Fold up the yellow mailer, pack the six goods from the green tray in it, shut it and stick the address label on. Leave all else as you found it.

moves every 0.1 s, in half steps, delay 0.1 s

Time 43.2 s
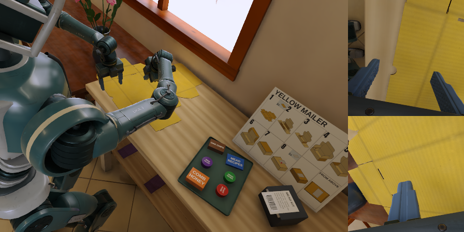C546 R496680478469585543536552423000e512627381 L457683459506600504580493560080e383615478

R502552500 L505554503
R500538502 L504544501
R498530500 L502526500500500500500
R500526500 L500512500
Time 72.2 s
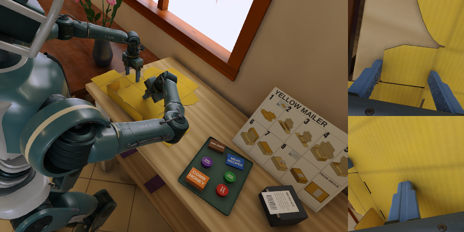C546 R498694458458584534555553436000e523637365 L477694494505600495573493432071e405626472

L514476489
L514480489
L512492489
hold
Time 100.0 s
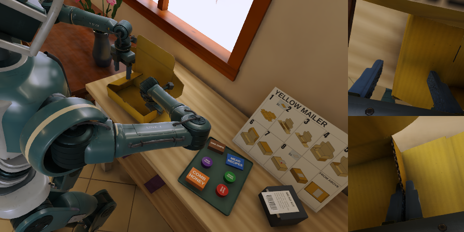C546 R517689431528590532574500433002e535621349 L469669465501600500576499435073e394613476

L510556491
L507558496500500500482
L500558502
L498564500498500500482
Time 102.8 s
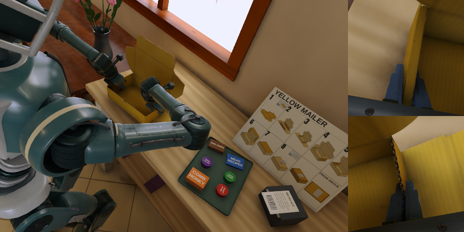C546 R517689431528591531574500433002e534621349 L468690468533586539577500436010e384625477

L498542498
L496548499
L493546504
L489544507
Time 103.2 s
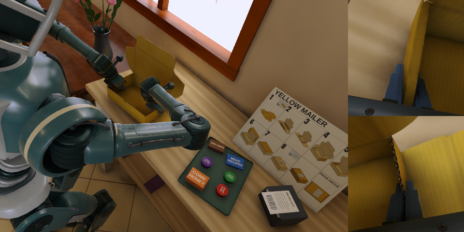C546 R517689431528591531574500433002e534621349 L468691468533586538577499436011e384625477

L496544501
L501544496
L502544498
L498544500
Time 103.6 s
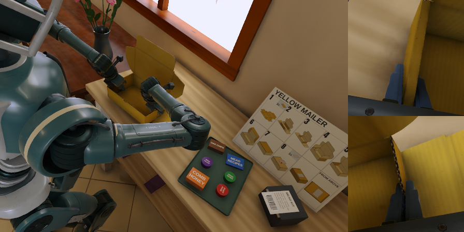C546 R517689431528591531574500433002e534621349 L468692468533587537576499436010e384625477

L496544501
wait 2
L489542507
L486542509
L493542506
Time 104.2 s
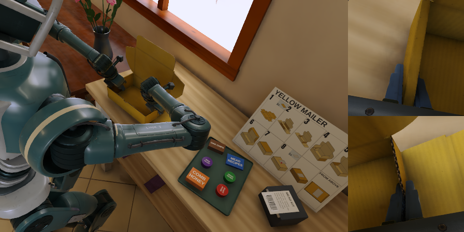C546 R517689431528591531574500433002e534621349 L468692468532587537576499435010e384625477

L498542500
hold
L493542504
hold
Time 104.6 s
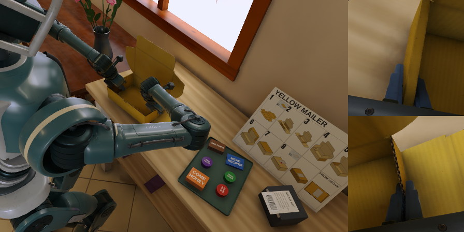C546 R517689431528591531574500433002e534621349 L468692468532587537576499435010e384625477

hold
L488542509502502500506
L486544511
L491544506
L498544500
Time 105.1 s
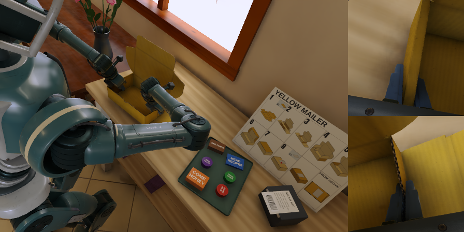C546 R517689431527591531575500433002e534621349 L468692468532587537576499435010e384625477

L496544501
L493544504
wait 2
L488544509502502498508
L484544512
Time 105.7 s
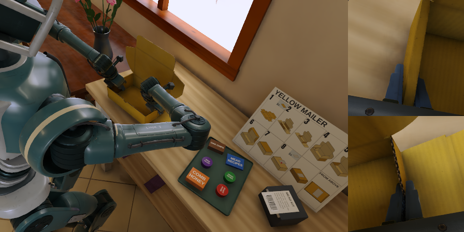C546 R517689431528591531574500433002e534621349 L468692468532587537576499435010e384625477

L491544506
L498544500
L497544503
L493544506
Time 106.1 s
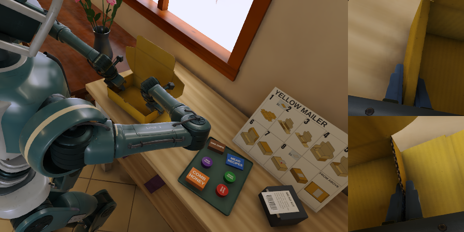C546 R517689431528591531574500433002e534621349 L468692468532587537576499435010e384625477

L491544506
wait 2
L488544509502504500504
L486546511
L491546506
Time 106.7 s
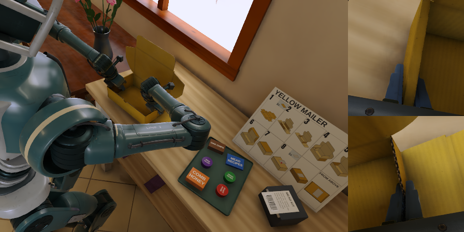C546 R517689431528591531574500433002e534621349 L468692468532587537576499435010e384625477

L498546500
L496546501
L493546506
hold
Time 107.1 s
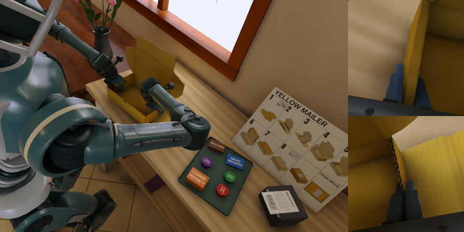C546 R517689431528591531574500433002e534621349 L468692468532587537576499435010e384625477

hold
L488544509502502498509
L486544511
L491544506
L498544500
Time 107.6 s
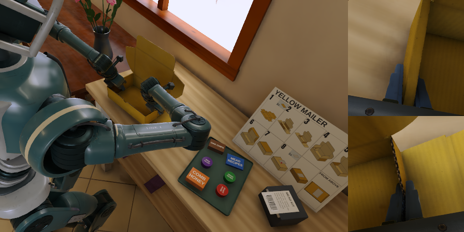C546 R517689431527591531575500433002e534621349 L468692468532587537576499435010e384625477

L497544503
L493544506
L491544506
hold
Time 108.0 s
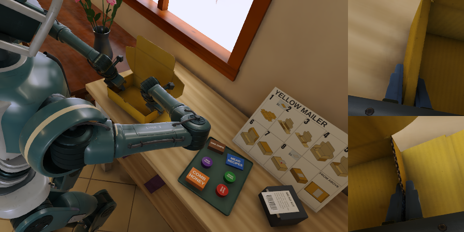C546 R517689431528591531574500433002e534621349 L468692468532587537576499435010e384625477

hold
L495532505502502500504
L497520503
L498508502
L500498502503502497500
L502496502
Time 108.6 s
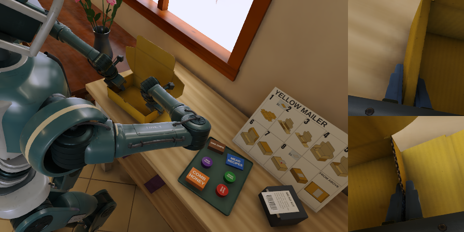C546 R517689431528591531574500433002e535621349 L468692468532588536576499435011e384625477

L502500502
L503506503503502495504
L501514504
L499522504
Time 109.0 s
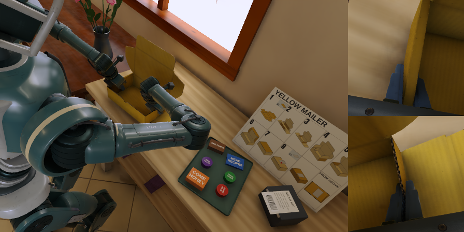C546 R517689431528591531574500433002e535621349 L468691468531588537576500435009e384625477

L499530504
L497540505
L497546505
L497548505
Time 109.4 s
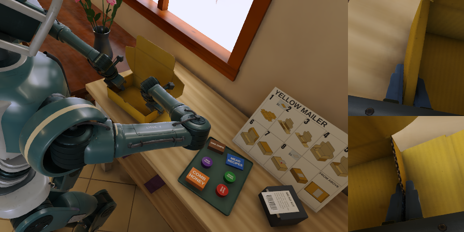C546 R517689431528591531574500433002e534621349 L468692468531587537576500436009e384625477

hold
hold
hold
hold
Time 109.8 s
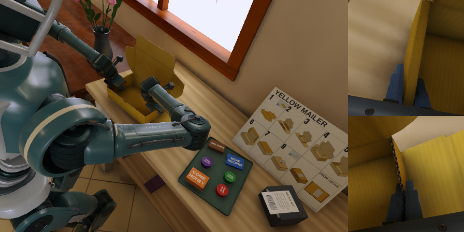C546 R517689431528591531574500433002e534621349 L468692468532587538577500436009e384626477

hold
L495548505500504498508
hold
hold
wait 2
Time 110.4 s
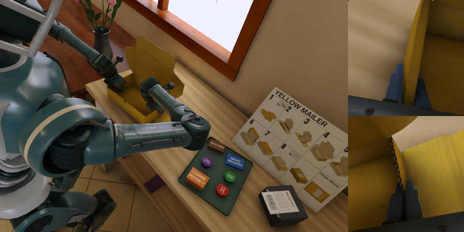C546 R517689431527591531574500433002e534621349 L468692468532587537576500435010e384626477

hold
hold
L490548510
L487550513502502498500
L495550505
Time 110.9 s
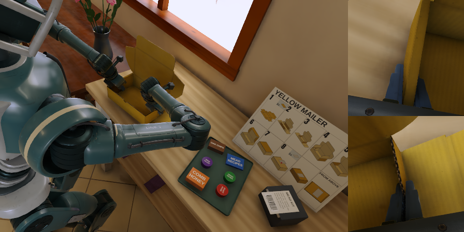C546 R517689431527591531574500433002e534621349 L468692468532587537576500435010e384626477

L502550500
hold
L497550505
L495550505
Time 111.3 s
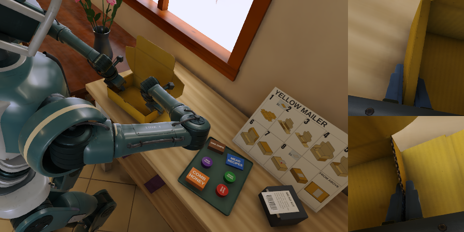C546 R517689431528591531574500433002e534621349 L468692468532587537576500435010e384626477

hold
hold
L495554505502502498508
L493556506
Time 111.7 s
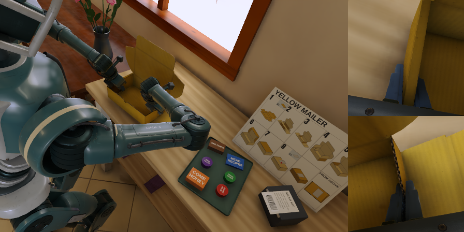C546 R517689431528591531574500433002e534621349 L468692468532587537576500435010e384626477

L492558508
L490558510
L495558507
L498556502
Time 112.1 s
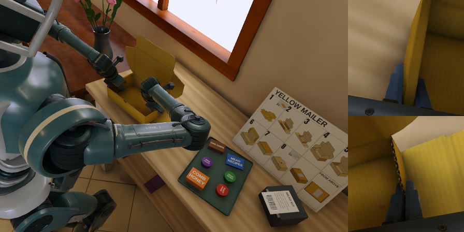C546 R517689431527591531575500433002e534621349 L468692467532588536576499435010e384626477

L499556504
L495556507
hold
hold
L495556507505502497490
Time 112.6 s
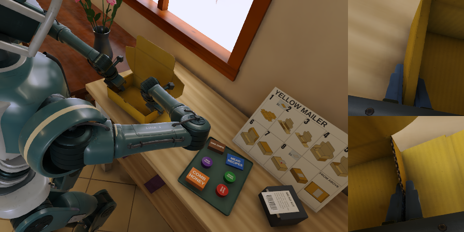C546 R517689431528591531574500433002e534621349 L468692467532588536576499435010e384626477

hold
hold
L495556507503502495500
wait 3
L495554507503502495508
hold
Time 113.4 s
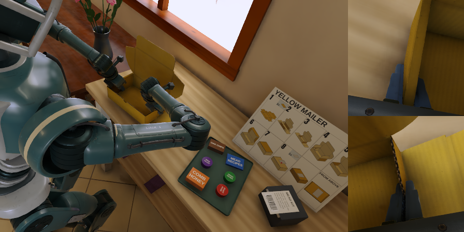C546 R517689431528591531574500433002e534621349 L468692468531588536576500435009e384626477

L494552508508502498500
L492552510511502504500
L492552510514502507500
L491552512516502509500
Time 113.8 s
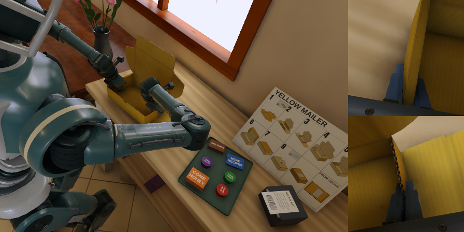C546 R517689431528591531574500433002e534621349 L467692468530588537576502435010e385626477

L490552510516500509500
L490552510513498505508
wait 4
L494540508508496500506
L495528507505496497514
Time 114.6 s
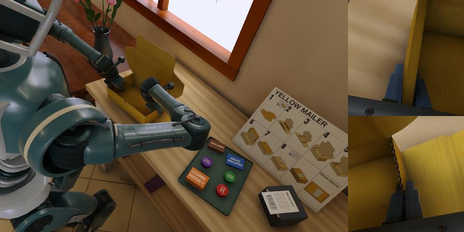C546 R517689431528591531574500433002e534621349 L467692468528588539574505433011e386625477

L497516505505496495505
L499504504505498493514
L502492502502498491500
L504484501502500491500
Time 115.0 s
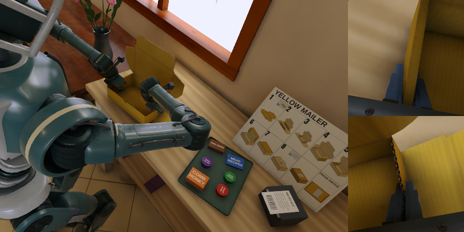C546 R517689431528591531574500433002e535621349 L467692468530588537575502434014e385625477

L504486501501500494500
hold
hold
hold
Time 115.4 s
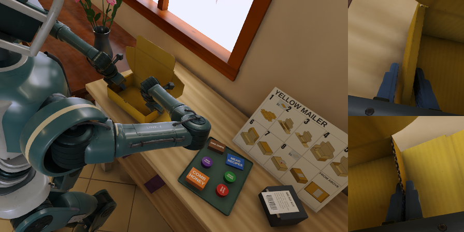C546 R517689431528591531574500433002e535621349 L468689467533587537576499434024e383625477

L500504500
hold
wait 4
L500504502
hold
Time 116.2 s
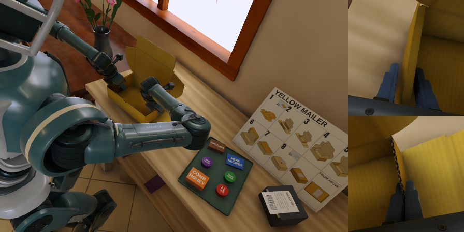C546 R517689431528591531574500433002e535621349 L468689467533587537576499434024e383625477

L500504502
hold
hold
R500502502500500500500
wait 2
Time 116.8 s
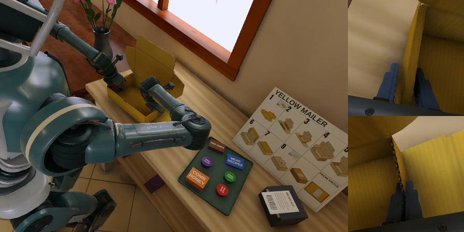C546 R517689431527591531574501433002e535621349 L468690468533587537576499435024e383625477

hold
hold
R502502500500500498515 L500500500
R502502500500500498522 L500496500
L497478497
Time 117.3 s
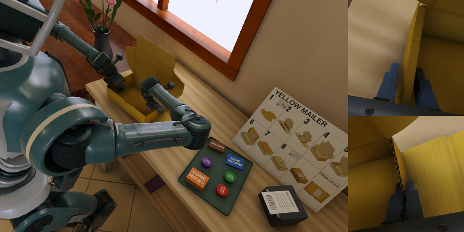C546 R517689431527591531574500433008e534621349 L468690468533587537576499434024e383625477

R500494498 L494456491
R496466491498500500500 L490430484493500506500
R494432481496500501500 L492418473485500514486
R494406473497498505500 L509428451480500519500
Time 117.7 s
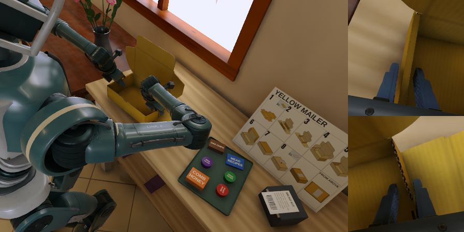C546 R517686430527591530574500433024e535619349 L467681466532588536576499435024e382621478

R497404462498496511496 L530460432475500524476
R523438437497496515500 L538510434473500525500
R549478417495496515492 L534554449474500522500
R570504412495496515500 L522584468485498516500
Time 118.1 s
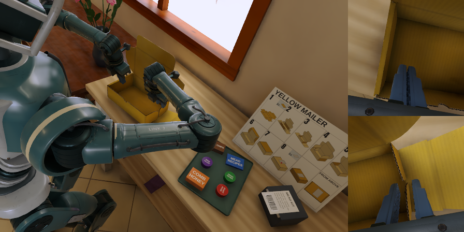C546 R518668421521593529576503435020e538611338 L471672454518596520576500435000e394616476

R582510420497496515495 L513588485
R589512424497498515500 L505572495498500500500
R586518427495498515500 L502552500
R569546443497496515500 L500536500
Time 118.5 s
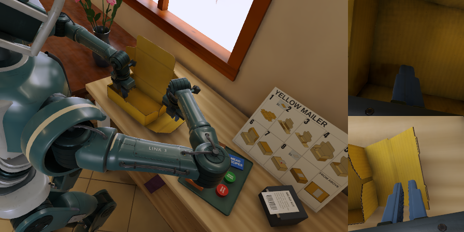C546 R534670404510596528577510437010e539612315 L474689450511599513576500435000e401624474

R549576464497496515491 L500530500
R526586486 L500526500
R510576500e501520514 L500532502
R503548505e502506510 L500534502
